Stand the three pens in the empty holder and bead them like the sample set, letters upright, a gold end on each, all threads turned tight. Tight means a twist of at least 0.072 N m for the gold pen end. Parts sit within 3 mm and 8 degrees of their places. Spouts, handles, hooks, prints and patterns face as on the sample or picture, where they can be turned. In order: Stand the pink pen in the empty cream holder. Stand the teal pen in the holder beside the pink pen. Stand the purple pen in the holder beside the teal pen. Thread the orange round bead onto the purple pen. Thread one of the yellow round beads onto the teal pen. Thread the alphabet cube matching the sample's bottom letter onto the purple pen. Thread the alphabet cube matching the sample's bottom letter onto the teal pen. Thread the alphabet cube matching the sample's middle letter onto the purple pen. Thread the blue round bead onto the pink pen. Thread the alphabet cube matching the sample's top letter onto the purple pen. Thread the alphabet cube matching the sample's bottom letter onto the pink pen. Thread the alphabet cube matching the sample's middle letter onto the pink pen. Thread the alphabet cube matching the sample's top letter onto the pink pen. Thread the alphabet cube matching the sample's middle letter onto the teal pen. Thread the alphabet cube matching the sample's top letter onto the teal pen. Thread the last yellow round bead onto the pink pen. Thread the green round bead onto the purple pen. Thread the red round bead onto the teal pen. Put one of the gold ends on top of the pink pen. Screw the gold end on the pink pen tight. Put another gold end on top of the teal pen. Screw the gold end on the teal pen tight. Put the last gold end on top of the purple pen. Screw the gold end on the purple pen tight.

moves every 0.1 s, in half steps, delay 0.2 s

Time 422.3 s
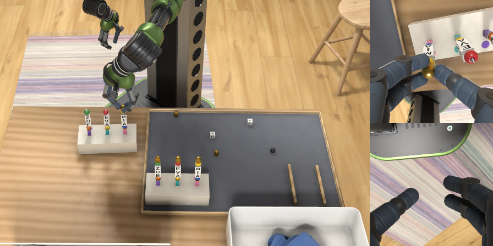C547 R428865716499600500438500421027t500477645i512522647m488522647e426729728 L461779534500600500404500529004t500511645i512489646m488489647e500722614

L501500504502574500500t500499500i500501500m500501500
L502500502502526500500t500501500i500499500m500499500
L500500500500462500500t500503500i500497500m500497500
L500500500500412500500t500504500i500496500m500496500
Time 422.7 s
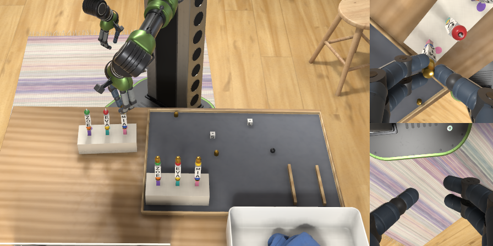C547 R428865716499600500438500421027t500477645i512522647m488522647e426729728 L461779534500600500436500577005t500511645i512489646m488489647e496716604

L500500500500384500500t500503500
L500500500500376500500
L498500500498376502500t500501500
L498500500498376502500t500501500
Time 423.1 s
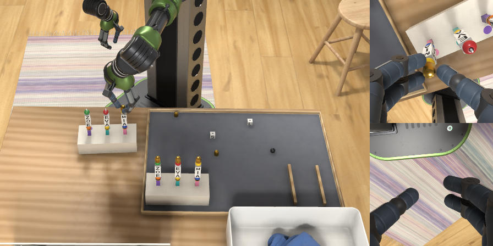C547 R428865716499600500438500421027t500477645i512522647m488522647e426729729 L461779534501600500406501535012t500515645i512485647m488485647e499719610

L500500498498376502500
L502500498498376500500
L502502498498376500500
L500500500498390502500t500495500i500505500m500506500
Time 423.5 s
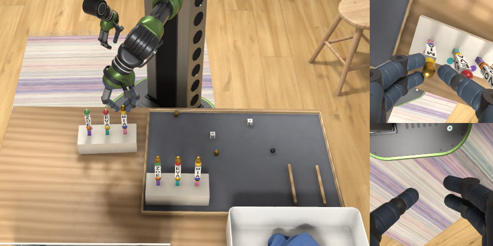C547 R428865716499600500438500421027t500477645i512522647m488522647e426729728 L461779533501600501409501459014t500516645i512485647m488485647e501724622

L500500500498432502500
L500502502498486502500i500505500m500506500
L499504504500548500500t500500501i500505500
L499504504500590500500t500498499i500502499m500503499
